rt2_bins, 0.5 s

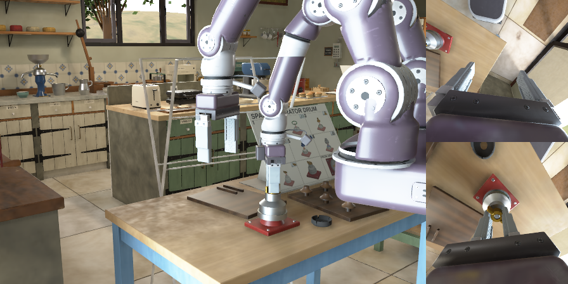R 395 -134 953, -1 1 -100, -58 81 1, 25. L 380 164 1111, 0 0 -100, 0 100 0, 94. Base. Camera -114 940 1315, 54 -82 -20, -84 -55 -1

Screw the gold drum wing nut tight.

0 128 128 129 128 128 127 93 128 128 128 128 128 128 0 128 128 128
